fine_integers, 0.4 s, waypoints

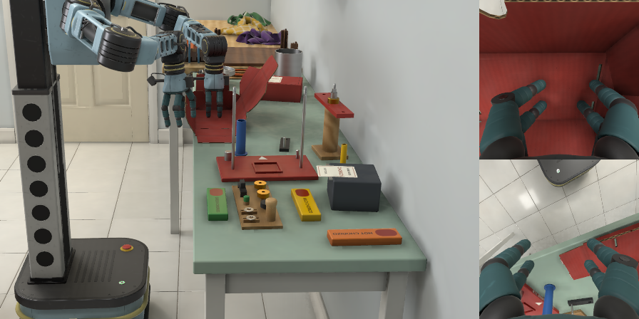R 337 -215 72, 11 -5 -99, 43 90 0, 82, tips 19 -49 131, 19 49 131, -19 49 131, -19 -49 131. L 449 41 17, 0 1 -100, 3 100 1, 62, tips 19 52 131, 19 -27 130, -19 -27 130, -19 37 131. Base. Camera 327 -2090 644, 9 93 -35, 100 -9 2
33708,-21466,7227,6671,29432,-374,8160,1857,-4915,13073,1857,4865,13106,-1857,4861,13085,-1857,-4873,13110,44870,4118,1656,510,31368,183,6230,1856,5179,13106,1857,-2671,12967,-1857,-2741,12984,-1857,3680,13102,0,0,0

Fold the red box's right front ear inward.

33695,-21544,5810,6539,29468,-387,8205,1857,-4937,13070,1857,4903,13101,-1857,4899,13081,-1857,-4910,13106,44827,4062,174,496,31458,51,10350,1856,4979,13106,1857,-7176,12549,-1857,-6711,12682,-1857,6293,12806,-2,-6,-6
